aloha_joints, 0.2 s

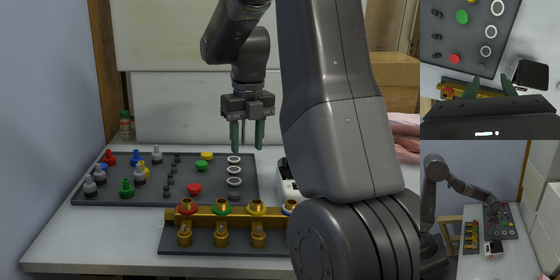R joints 2 35 90 0 55 -1, 526 -83 881, -1 0 -100, -1 -100 0, 47. Torso joints 390. Base. Camera -186 249 1228, 87 -30 -39, -33 -94 -1
[0.037, 0.605, 1.579, -0.004, 0.964, -0.023, 0.43, 0.390, 0.000, 0.000, 0.000]

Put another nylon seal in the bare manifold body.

[0.021, 0.708, 1.479, -0.002, 0.957, -0.009, 0.43, 0.390, 0.000, 0.000, 0.000]
